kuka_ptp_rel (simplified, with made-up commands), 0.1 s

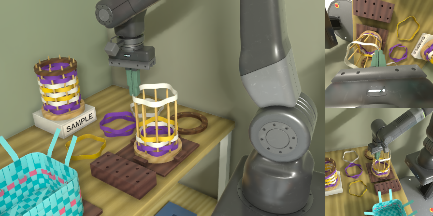R joints 0 21 99 0 60 83, 454 -64 197, 0 0 -100, 99 11 0, 0. Torso joints 462. Camera -23 680 613, 41 -78 -47, -89 -45 -4

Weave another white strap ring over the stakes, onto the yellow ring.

PTP_REL {A1 -0.09, A2 0.98, A3 0.74, A4 0.00, A5 -1.72, A6 0.09}
